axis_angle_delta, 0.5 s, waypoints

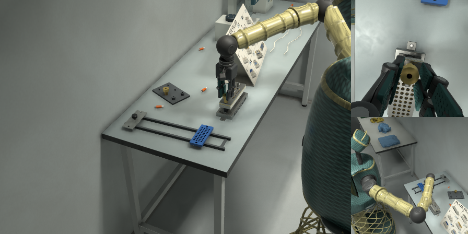R 616 -325 122, 0 0 -100, 99 -12 0, 27. Base. Camera 13 1145 1140, 41 -70 -58, -88 -47 -5

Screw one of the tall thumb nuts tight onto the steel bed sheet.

position: 0.0 0.0 0.1; rotation: 0.00 0.00 1.00 17.9; gripper: 3.8
base: 0.0 0.0 0.0
